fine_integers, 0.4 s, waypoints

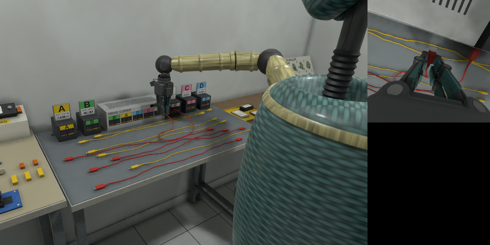R 712 -554 79, 0 1 -100, -49 -87 0, 16. Base. Camera 114 577 598, 36 -84 -41, -91 -42 6
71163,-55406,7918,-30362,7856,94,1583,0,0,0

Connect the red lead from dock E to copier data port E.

72757,-56291,5550,-30402,7828,59,1,-66,0,-7
